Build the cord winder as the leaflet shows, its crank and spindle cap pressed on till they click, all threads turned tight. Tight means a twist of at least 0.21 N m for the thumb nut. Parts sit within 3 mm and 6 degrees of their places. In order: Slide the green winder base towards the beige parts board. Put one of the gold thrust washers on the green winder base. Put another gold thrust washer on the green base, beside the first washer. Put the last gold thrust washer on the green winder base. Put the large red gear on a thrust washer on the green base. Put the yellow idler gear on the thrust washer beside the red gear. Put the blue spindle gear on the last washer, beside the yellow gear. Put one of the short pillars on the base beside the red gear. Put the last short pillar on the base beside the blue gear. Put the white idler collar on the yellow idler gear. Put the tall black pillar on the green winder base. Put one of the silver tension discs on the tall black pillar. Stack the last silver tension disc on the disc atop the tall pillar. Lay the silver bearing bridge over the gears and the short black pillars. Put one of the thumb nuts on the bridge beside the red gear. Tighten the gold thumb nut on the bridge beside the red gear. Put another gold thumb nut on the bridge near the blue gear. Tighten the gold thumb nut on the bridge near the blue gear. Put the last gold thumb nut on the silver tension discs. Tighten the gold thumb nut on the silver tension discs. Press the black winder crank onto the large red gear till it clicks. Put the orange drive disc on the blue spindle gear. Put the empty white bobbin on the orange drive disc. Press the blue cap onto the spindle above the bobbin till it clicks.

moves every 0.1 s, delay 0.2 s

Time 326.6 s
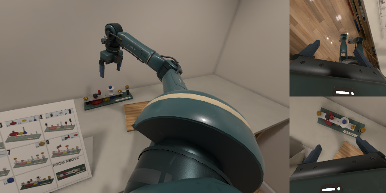C535 R455563403474595517554500584110e527545362 L407542193500600500542500591110e440498126 E434534

done
